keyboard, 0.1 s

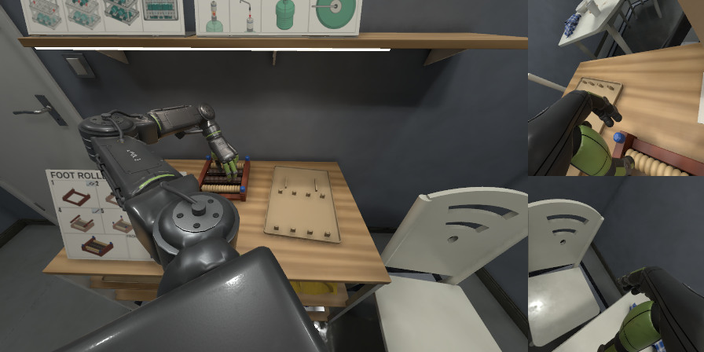R 471 220 -47, 0 100 0, 88 0 47, 96, tips 15 -12 123, 21 106 124, 4 106 125, -13 107 122, -28 104 102. L -149 449 511, 1 100 1, -69 0 72, 51, tips 15 -14 124, 23 -79 126, 6 -80 125, -10 -40 66, -21 -39 60. Base. Head 62 42. Camera 601, 0 67 74, 100 0 0

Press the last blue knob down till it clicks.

esc
